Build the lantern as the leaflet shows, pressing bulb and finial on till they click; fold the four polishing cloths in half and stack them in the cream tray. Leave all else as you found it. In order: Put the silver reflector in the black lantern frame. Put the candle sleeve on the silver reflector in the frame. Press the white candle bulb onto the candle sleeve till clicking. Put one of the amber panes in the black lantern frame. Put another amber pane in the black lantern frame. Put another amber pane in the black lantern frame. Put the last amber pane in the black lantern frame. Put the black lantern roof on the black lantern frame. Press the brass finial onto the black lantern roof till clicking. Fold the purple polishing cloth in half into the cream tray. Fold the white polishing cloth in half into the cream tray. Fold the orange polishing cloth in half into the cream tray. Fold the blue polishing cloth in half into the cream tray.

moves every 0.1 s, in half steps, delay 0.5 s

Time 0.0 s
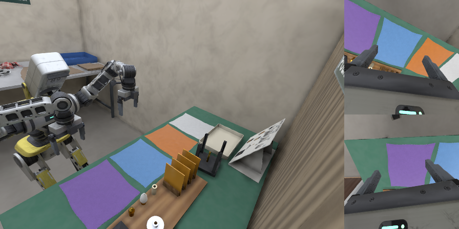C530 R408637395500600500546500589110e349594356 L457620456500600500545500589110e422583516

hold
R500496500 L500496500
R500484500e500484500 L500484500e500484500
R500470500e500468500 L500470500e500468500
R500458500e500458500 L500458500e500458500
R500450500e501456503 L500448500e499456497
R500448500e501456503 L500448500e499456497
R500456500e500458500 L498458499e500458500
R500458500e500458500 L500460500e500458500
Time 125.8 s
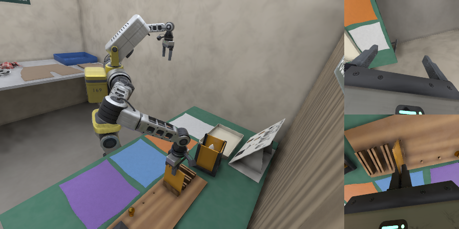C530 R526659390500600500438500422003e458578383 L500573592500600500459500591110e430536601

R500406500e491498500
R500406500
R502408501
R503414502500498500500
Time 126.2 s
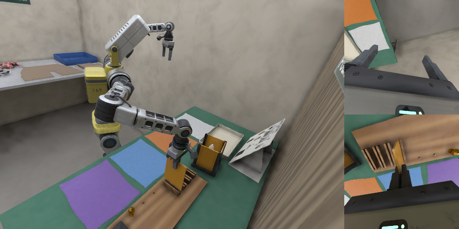C530 R526647390500600500438500422003e455577383 L500573592500600500459500591110e430536601

R509438512500488500500
R517464523500480500500
R522484533500472500500e528496504
R527496538500468500500e532500504
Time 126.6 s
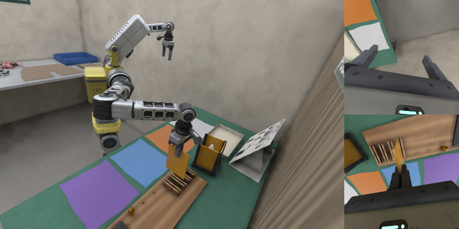C530 R526626390500600500438500422003e454575383 L500573592500600500459500591110e430536601

R527502541500466500500e535510504
R530502540502466501500
R528500539502466501500
R528500539501468498500
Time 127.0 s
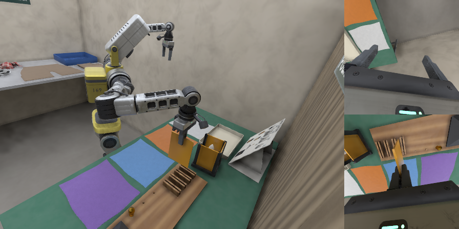C530 R528614394500600500447500415003e460575384 L500573592500600500459500591110e430536601

R527500538501468498500
R528500539500466500500
R528500539500466500500
R527500541500468500500
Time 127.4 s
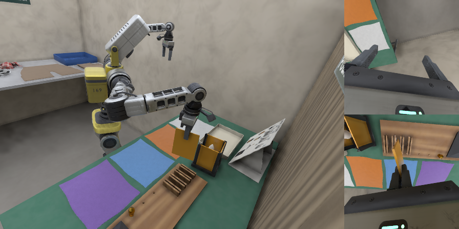C530 R535614402499600500470500405003e469578385 L500573592500600500459500591110e430536601

R526500540500468500500
R527500538500468500500
R528500539501468498500e542520524 Le502500501
R528500539501468498500e539508524
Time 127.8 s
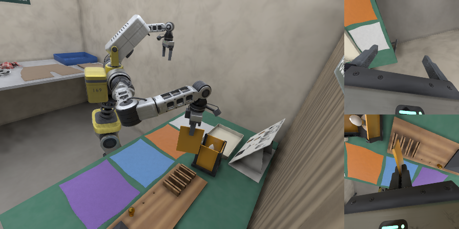C530 R541614411500600501495500400003e478584387 L500573592500600500459500591110e430536601

R527498538498468499500e536500522 Le499500502
R526502540498466499500e536500525
R528498539501466498500e535500524
R528500539502466501500e534498526 Le499498502
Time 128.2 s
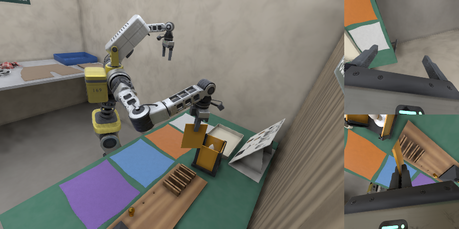C530 R547614420499600501520501402003e489590392 L500573592500600500459500591110e430536601

R527500538500468500500e534498526
R527500538500468500500e533500528
R528500539501466498500e533500530
R527500541501466498500e531498531 Le500502500
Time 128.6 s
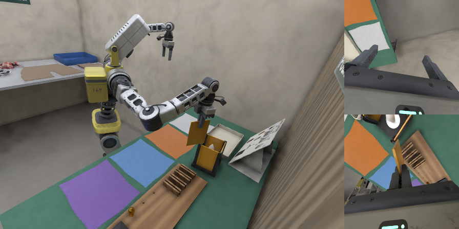C530 R553614428500600500544500410003e497590397 L500573592500600500459500591110e430536602

R527500541500468500500e528492532 Le500504500
R527500538500468500500e524490530
R526502535500470500500e521486528
R522506531500472500500e515484522
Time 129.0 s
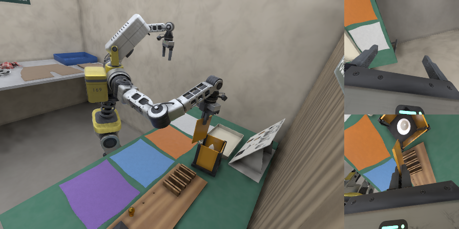C530 R559614437500600500565501424003e504590404 L500573592500600500459500591110e430536602

R514514520501482498500
R505522507
R500518500
hold
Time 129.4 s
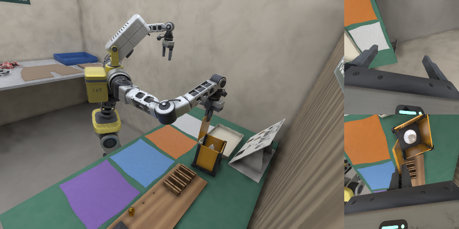C530 R565615445500600500582501443003e510588411 L500573592500600500459500591110e430536602

hold
hold
hold
R500502500
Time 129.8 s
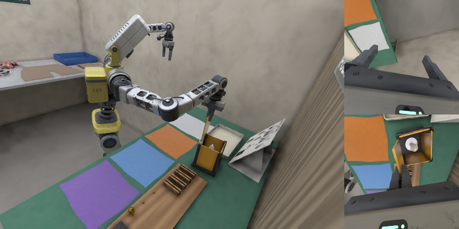C530 R568618449500600501588500452003e510588412 L500573592500600500459500591110e430536602

R499506502
R497510501
R498512499
R500512500
R500510500
